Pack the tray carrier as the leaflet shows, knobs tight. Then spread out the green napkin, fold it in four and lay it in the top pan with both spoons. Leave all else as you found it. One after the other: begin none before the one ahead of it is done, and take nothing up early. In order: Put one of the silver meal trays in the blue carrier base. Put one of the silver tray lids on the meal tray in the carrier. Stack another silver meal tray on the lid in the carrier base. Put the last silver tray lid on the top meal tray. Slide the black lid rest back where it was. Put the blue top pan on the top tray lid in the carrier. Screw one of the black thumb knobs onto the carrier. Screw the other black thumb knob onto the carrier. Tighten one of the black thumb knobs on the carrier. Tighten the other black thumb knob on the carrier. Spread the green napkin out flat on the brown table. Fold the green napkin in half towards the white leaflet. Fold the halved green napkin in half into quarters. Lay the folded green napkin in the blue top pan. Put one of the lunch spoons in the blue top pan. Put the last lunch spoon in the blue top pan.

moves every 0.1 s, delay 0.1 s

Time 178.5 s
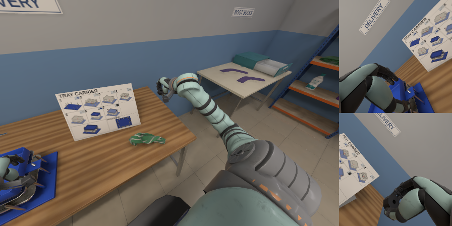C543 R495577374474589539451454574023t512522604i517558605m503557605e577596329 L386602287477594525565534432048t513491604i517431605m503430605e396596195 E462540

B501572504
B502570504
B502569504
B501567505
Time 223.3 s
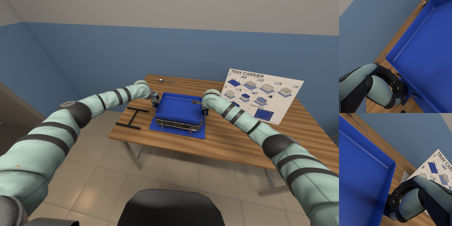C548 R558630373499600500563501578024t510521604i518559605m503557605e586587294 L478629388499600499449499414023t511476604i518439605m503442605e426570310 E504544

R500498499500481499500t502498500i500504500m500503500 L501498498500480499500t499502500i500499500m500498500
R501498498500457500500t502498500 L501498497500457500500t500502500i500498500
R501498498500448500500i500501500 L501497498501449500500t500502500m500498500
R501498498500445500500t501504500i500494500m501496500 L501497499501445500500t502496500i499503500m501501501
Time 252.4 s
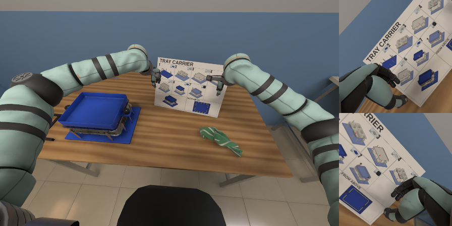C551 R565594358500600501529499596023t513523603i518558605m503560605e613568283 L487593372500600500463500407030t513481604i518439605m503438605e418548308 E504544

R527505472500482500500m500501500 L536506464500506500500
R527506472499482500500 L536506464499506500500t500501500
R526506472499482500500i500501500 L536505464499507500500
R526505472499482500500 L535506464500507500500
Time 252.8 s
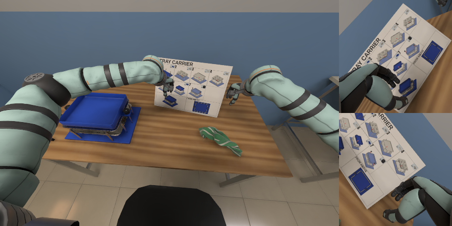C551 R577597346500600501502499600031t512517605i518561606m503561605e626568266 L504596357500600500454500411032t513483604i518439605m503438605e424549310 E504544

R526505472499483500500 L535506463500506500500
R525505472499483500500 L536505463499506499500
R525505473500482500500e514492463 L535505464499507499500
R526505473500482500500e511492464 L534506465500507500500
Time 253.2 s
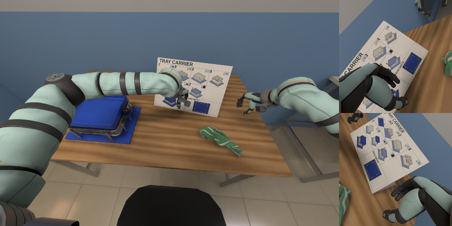C551 R588599334500600500475500597032t512517605i518562606m503561605e635563248 L520599341500600500446500416032t512483604i518439605m503438605e434552312 E504544

R525506472499482500500e508491467 L535508465500506500500
R523509474499483500500 L533511467500505499500
R513521481500488500500 L525522477500504499500
R502532490500493499500 L515530488
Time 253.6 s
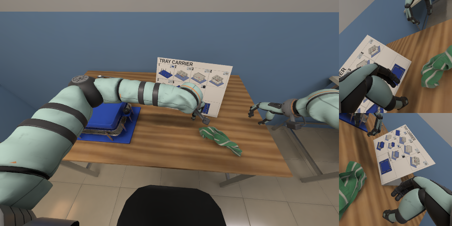C551 R599604324499600500452499587032t512517605i518562606m503561605e637562235 L535604327500600500439500421032t512483604i518439605m503438605e447556313 E504544

R497528496 L507526496
R496516499 L503516499
R497507499 L500507499
R498501498500500500500 L499501498
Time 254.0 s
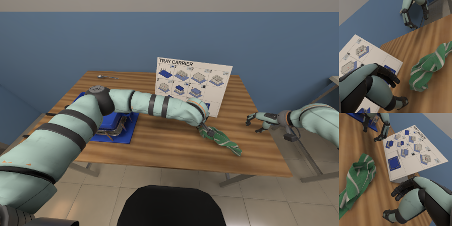C551 R598615322500600500448500585032t512517605i518562606m503561605e636567234 L539615325500600500438500422032t512483604i518439605m503438605e449562311 E504544

R499498498
hold
hold
hold
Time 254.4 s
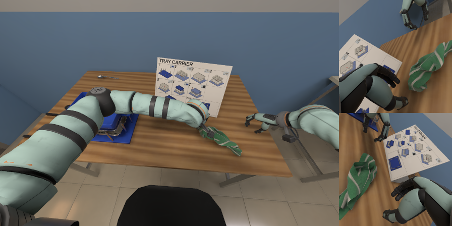C551 R598615322500600500448500585032t512517605i518562606m503561605e636568234 L539615326500600500438500422032t512483604i518439605m503438605e449562312 E504544

R499498500 L498499500
R498498500 L498499500
hold
hold
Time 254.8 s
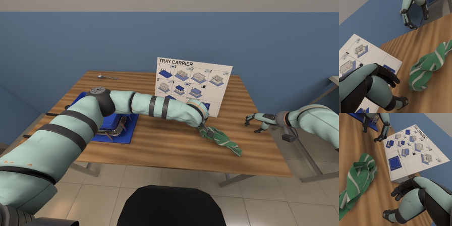C551 R598615322500600500448500585032t512517605i518562606m503561605e636568234 L539615326500600500438500422032t512483604i518439605m503438605e449562312 E504544

hold
R498499499500498500500t501503499i500498499
R496499498500495500500t501507499i500495499m500499500
R493500497500491500500t500502500i500499500m500500501
R490501496500487500500t500504500i500498500m500499500
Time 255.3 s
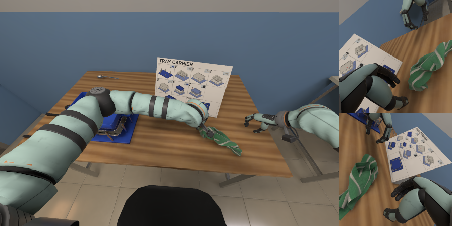C551 R597615322500600500441500581026t513521604i518558605m503561605e636569235 L539615326500600500438500422032t512483604i518439605m503438605e449562312 E504544

R488501496500484500500t500498500i500501500m500499500
R488501495500483501500t500498500i500501500
R488502495501483501500
R487502495501482500500
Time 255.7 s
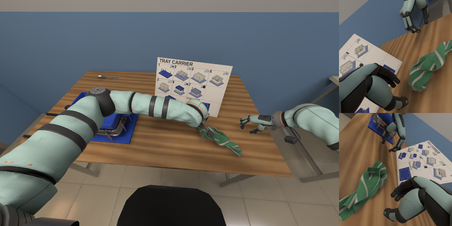C551 R592617320499600501423499564028t513520604i518559605m503560605e635572238 L539615326500600500438500422032t512483604i518439605m503438605e449562312 E504544

R487501495500482500500
R488502495500483500500
R488502496500483500500
R487502496500482501500
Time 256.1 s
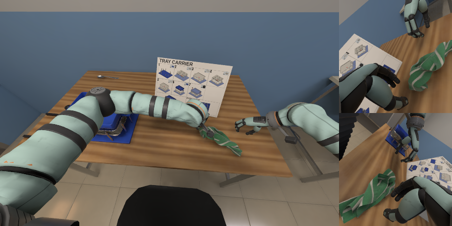C551 R587618318499600501409499540028t513519604i518560605m503560605e633575242 L539615326500600500438500422032t512483604i518439605m503438605e449562312 E504544

R488501495500482501500
R487501495500483500500
R487501496500483500500
R488502495500482500500
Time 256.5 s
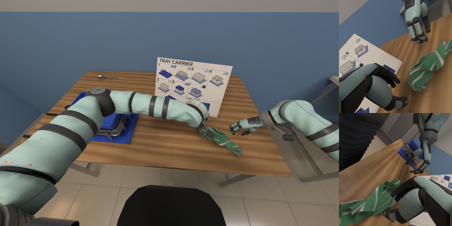C551 R581620317498600500401498514028t513519604i518560605m503560605e631577248 L539615326500600500438500422032t512483604i518439605m503438605e449562312 E504544

R488502495500483500500
R488503496500483500500
R488507496500484500500
R490513496500487500500
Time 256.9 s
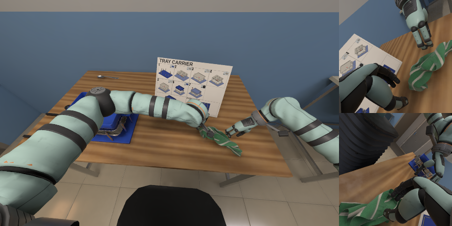C551 R577622315498600500401498488028t513519604i518560605m503560605e628580254 L539615326500600500438500422032t512483604i518439605m503438605e449562312 E504544

R494520497500492500500
R497525498
R499528499
R499526499e489519499
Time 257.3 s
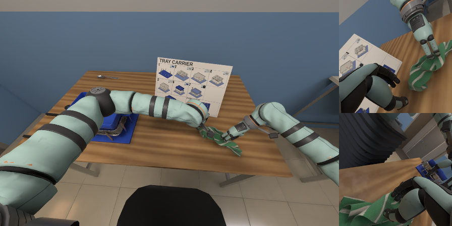C551 R575632314497600499402497481028t513519604i518560605m503560605e625584255 L539615326500600500438500422032t512483604i518439605m503438605e449562311 E504544

R499520499
R499514499
R499510499
R499507499
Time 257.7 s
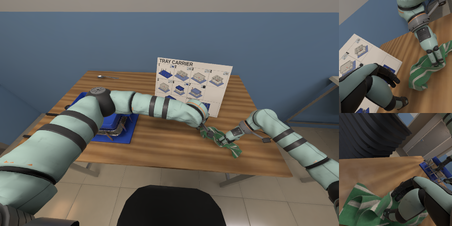C551 R575641314497600499402497481028t513519604i518560605m503560605e621591254 L539615326500600500438500422032t512483604i518439605m503438605e449562312 E504544

hold
Rt500504500i500496500m500495500
hold
Ri500496500m500495500
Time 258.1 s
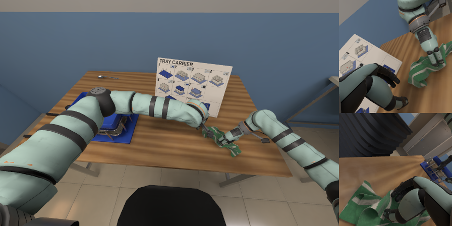C551 R575642315498600500402498481024t513520604i518557605m503557605e621591254 L539615326500600500438500422032t512483604i518439605m503438605e450562312 E504544

R499503499t500499500i500496500m500495500
Ri500496500m500495500
Ri500496500m500495500
Rt500499501i500496500m500495500
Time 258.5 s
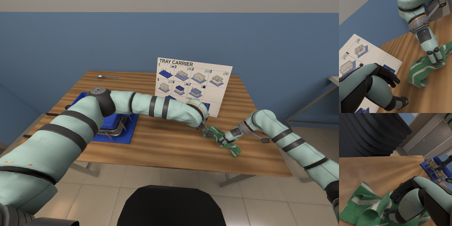C551 R575642315498600500402498481021t513519604i518553605m503552605e621591254 L539615326500600500438500422032t512483604i518439605m503438605e450562312 E504544

Rt500499501i500495500m500495500
Ri500495500m500495500
Ri500495500m500495500
Ri500495500m500495500
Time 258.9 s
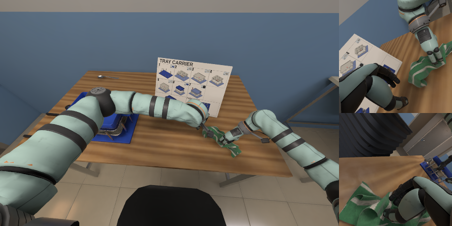C551 R575641315498600500402498481017t513519604i518548605m503548605e622591254 L539615326500600500438500422032t512483604i518439605m503438605e450562312 E504544

Ri500494500m500494500
Ri500494499m501500500
Ri500493498
Rt500506499i499497499m500498499
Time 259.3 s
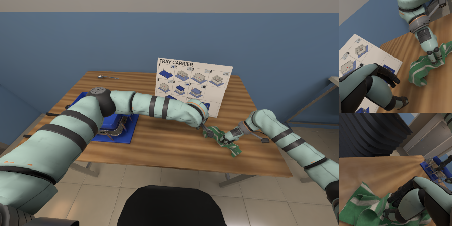C551 R575641315498600500402498481013t513518605i518542605m503545605e622591254 L539615326500600500438500422032t512483604i518439605m503438605e450562312 E504544

Rt500510499i499496499m500496499
Rt500512498i499495498m500495499
Rt501512498i499494498m500496499
Rt501511498i499495498m500497500
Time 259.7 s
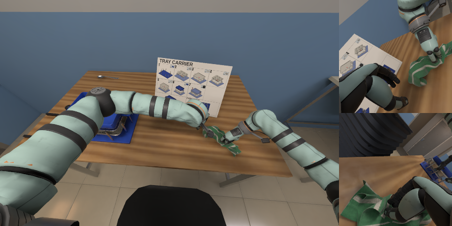C551 R575642315498600500402498481003t512523604i517538604m504540604e621591254 L539615326500600500438500422032t512483604i518439605m503438605e450562312 E504544

Rt501510498
Ri500496498m500498500
Rt501510498
Ri500495498m500498500
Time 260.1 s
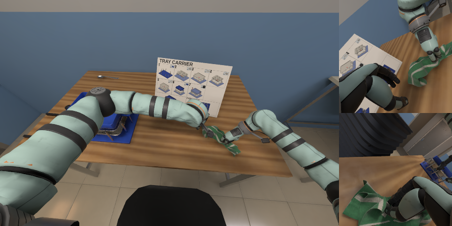C551 R575642315498600500402498481000t512525604i517538604m504538604e621591254 L539615326500600500438500422032t512483604i518439605m503438605e450562312 E504544

hold
hold
Rt502510498i499494497m500498499
hold
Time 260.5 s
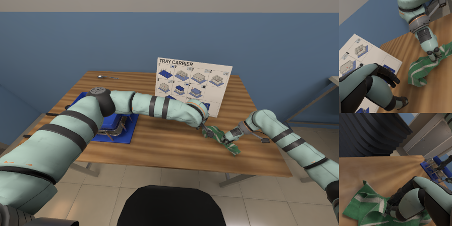C551 R575642315498600500402498481000t512525604i517537604m503537604e621591254 L539615326500600500438500422032t512483604i518439605m503438605e450562312 E504544

hold
hold
R499497499t502512497i499493497m501498499
R499490499t502518495i499489495m501496498
R499481499t503519494i499488494
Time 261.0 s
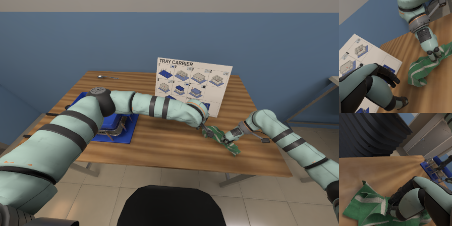C551 R575641314498600500402498481000t512526604i517538604m504537604e622590254 L539615326500600500438500422032t512483604i518439605m503438605e449562312 E504544

R499473499m500495497
R499468498m500494497
R499466498t503519493
R499472499t502520493
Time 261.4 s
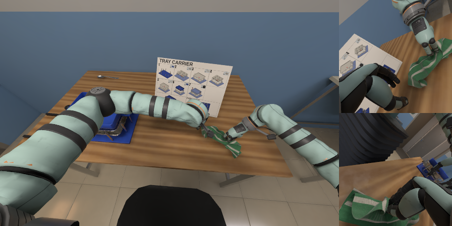C551 R575629314498600500402498481000t512527604i517538604m503536604e626583255 L539615326500600500438500422032t512483604i518439605m503438605e449562312 E504544

R499482500
R499490500
R499496499
hold
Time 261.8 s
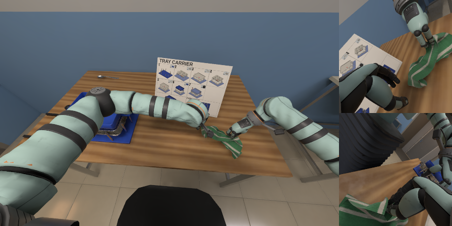C551 R575623314498600500402498481000t512527604i517538604m503536604e627580255 L539615326500600500438500422032t512483604i518439605m503438605e449562311 E504544

hold
R496494500501502501500 L496497499499500499500t500503500i500497500m500497500
R492489501502504501500 L493496500499499498500t500506500i500493500m500494500
R487481503503509502500 L489494501498497496500t500506500
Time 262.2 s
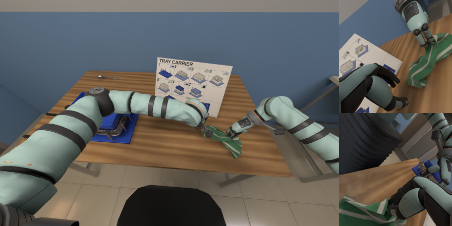C551 R574621315497600501401497484000t512527604i517538604m503536604e627580255 L537615326502600499438500421037t512485604i518436605m503435605e447562312 E504544

R481473504504513503500 L484491502497495493500
R478469504505515504500 L479489502497494491500e472500500
R476467505506517504500 L476488503496493490500
R476466506506517504500 L475487503496492489500
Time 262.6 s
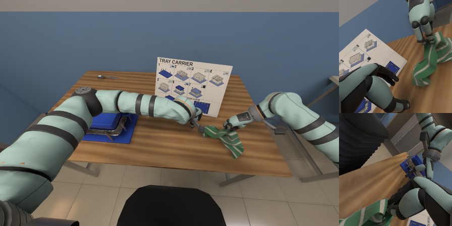C551 R565608317493599509401492507000t512527604i517538604m503536604e629577254 L530610327515599495446504416044t512489604i518432605m503432605e435562311 E504544

R476465506506517504500e499497504 L475487504496492489500
R476466505506517505500 L475488503495493489500
R476466505506517505500 L475488503496493489500
R476466506505517504500 L475488503496493489500
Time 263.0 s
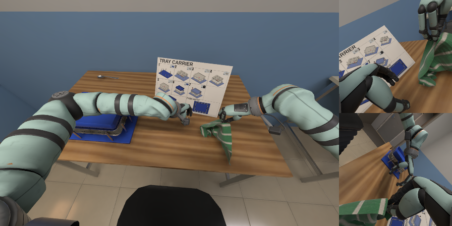C551 R555593321491597520406484531000t512527604i517538604m503536604e629575256 L520605329532594492457507410045t512489604i518432605m503432605e420564307 E504544

R475466506505517504500 L475488503495492489500
R475466506506517504500 L475488503495492490500
R475466505506517504500e489493526 L475488503496493490500
R476466505506517505500 L475488503496493489500
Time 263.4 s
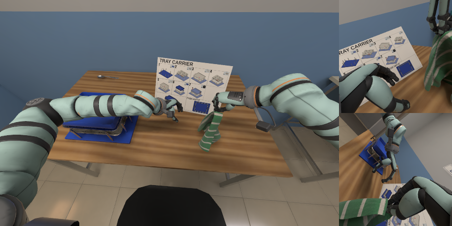C551 R545580323492595530416477550000t512527604i517538604m503536604e627570263 L511600330546588490468506406045t512489604i518432605m503432605e410565302 E504544

R476466505506517505500 L475488503496492489500
R475466505506517504500 L475488503496492489500
R475466505506518504500 L476488503496493489500
R475466505506518504500 L476488503496493489500
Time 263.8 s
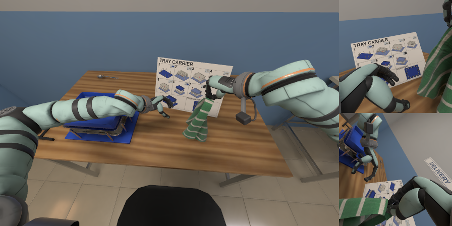C551 R534564327496591541437466569000t512527604i517538604m503536604e617560281 L499595332563577492481505402045t512489604i518432605m503432605e395565292 E504544

R476466505505517504500 L477488502496493489500
R477468505505516504500 L480490502496493491500
R479471504505514504500e468474525 L484491501497494492500
R486479503504510503500 L489493500498497495500e491494491
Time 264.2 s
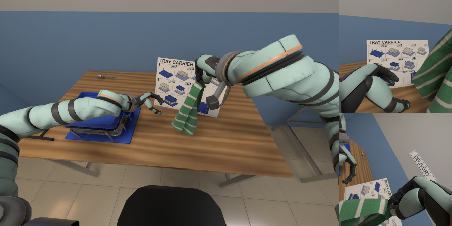C551 R524550330502588548457457579000t512527604i517538604m503536604e603547294 L491590333575566495492501400045t512489604i518432605m503432605e387564284 E504544

R492486501503507502500 L494496500499498497500e495494495
R497493500 L498497500e498498498
hold
hold
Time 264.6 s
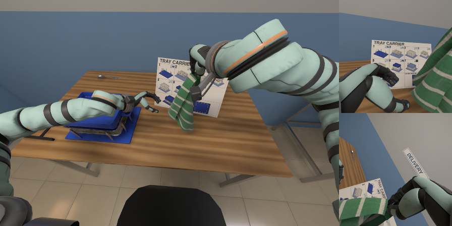C551 R521547331503586550463455581000t512527604i517538604m503536604e599543297 L489589334576564495494500400045t512489604i518432605m503432605e386562282 E504544

R501498498 L501499499
hold
hold
R501499498 L502499498
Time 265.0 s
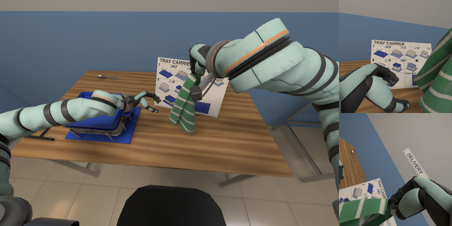C551 R521547330503586550462454581000t512527604i517538604m503536604e599543297 L489589334576564495494500400045t512489604i518432605m503432605e386562282 E504544

R502499498
R502499498 L502498498
hold
hold
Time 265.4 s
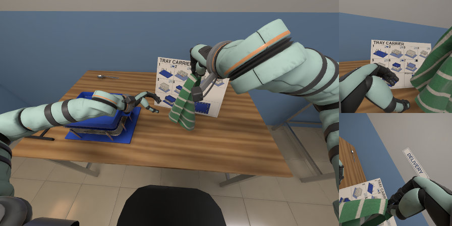C551 R522547330503586550462454581000t512527604i517538604m503536604e600543296 L489589333576564495494500400045t512489604i518432605m503432605e386562282 E504544

hold
hold
hold
hold
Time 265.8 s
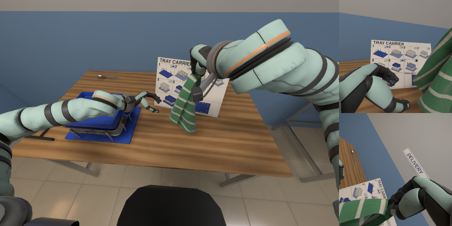C551 R522547330503586550462455581000t512527604i517538604m503536604e600543296 L489589333576564495494500400045t512489604i518432605m503432605e386562282 E504544

hold
hold
hold
hold
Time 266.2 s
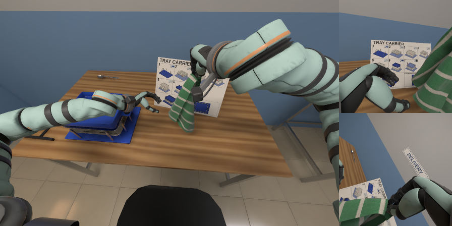C551 R522547330503586550462455581000t512527604i517538604m503536604e600543296 L489589333576564495494500400045t512489604i518432605m503432605e386562282 E504544

hold
hold
hold
hold
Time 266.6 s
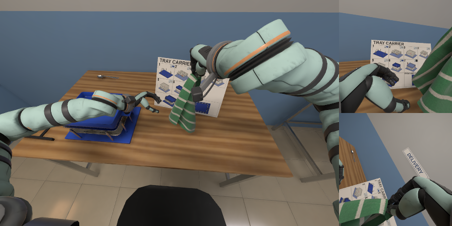C551 R522547330503586550462455581000t512527604i517538604m503536604e600543296 L489589333576564495494500400045t512489604i518432605m503432605e386562282 E504544

hold
hold
hold
hold
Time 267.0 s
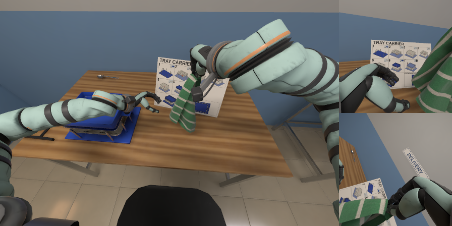C551 R522547330503586550462455581000t512527604i517538604m503536604e600543296 L489589333576564495494500400045t512489604i518432605m503432605e386562282 E504544

hold
hold
hold
hold
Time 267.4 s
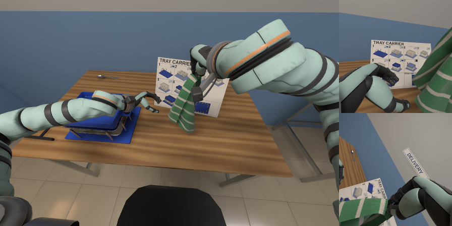C551 R522547330503586550462455581000t512527604i517538604m503536604e600543296 L489589333576564495494500400045t512489604i518432605m503432605e386562282 E504544

hold
hold
hold
hold
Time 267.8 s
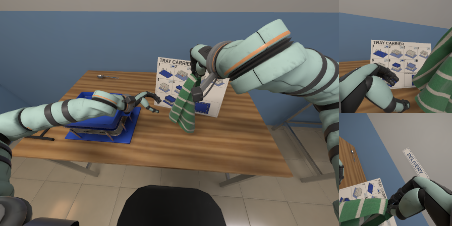C551 R522547330503586550462455581000t512527604i517538604m503536604e600543296 L489589333576564495494500400045t512489604i518432605m503432605e386562282 E504544

hold
hold
hold
hold
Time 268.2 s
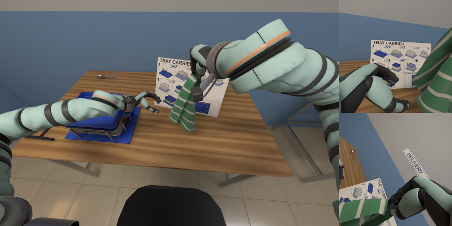C551 R522547330503586550462455581000t512527604i517538604m503536604e600543296 L489589333576564495494500400045t512489604i518432605m503432605e386562282 E504544

hold
L502500496500499498500t500503500i500497500m500497500
L504501494500498496500t500509500i500492500m500491500
L507501491500496494500i500492500
L510502487500495493500
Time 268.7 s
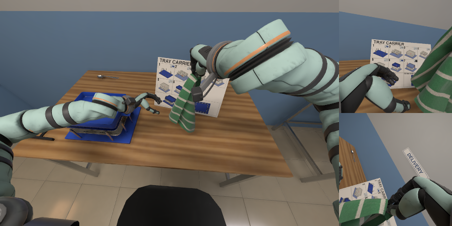C551 R522547330503586550462455581000t512527604i517538604m503536604e600543296 L490590332579561497496500400055t512494605i518427605m503427605e386567281 E504544

L511503486500494492500
L510503487500494491500
L510503488500495492500
L511504491500496494500
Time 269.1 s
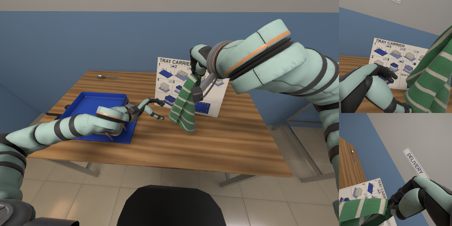C551 R522547330503586550462455581000t512527604i517538604m503536604e600543296 L495591327586551504505500400062t512498604i518424605m503423605e389581278 E504544

L512504494
L513505497500499499500
L513506500
L513505500
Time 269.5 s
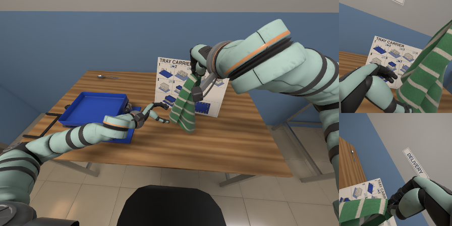C551 R522547330503586550462455581000t512527604i517538604m503536604e600543296 L500594325588547507508500400062t512498604i518424605m503423605e395589278 E504544

L512504500
L509504499
L505501498
L502499499
